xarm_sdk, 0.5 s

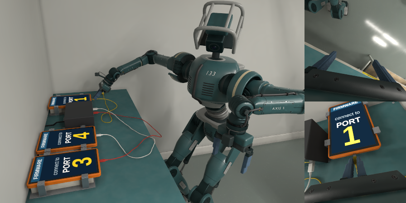R 458 -592 58, 61 -19 -77, -32 -95 -1, 11. L 362 391 162, 0 0 -100, 0 100 0, 110. Base. Camera 974 749 666, -54 -73 -41, -81 58 4
right.set_servo_cartesian([457.6, -591.8, 57.8, -178.9, -39.7, -19.4])
right.set_gripper_position(83)
left.set_servo_cartesian([362.5, 391.0, 162.3, 180.0, 0.0, -179.9])
left.set_gripper_position(850)
base.move(0.0, 0.0, 0.0)

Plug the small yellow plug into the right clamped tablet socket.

right.set_servo_cartesian([471.5, -597.3, 57.5, -178.8, -39.8, -19.6])
right.set_gripper_position(0)
base.move(-0.1, 0.0, 0.0)
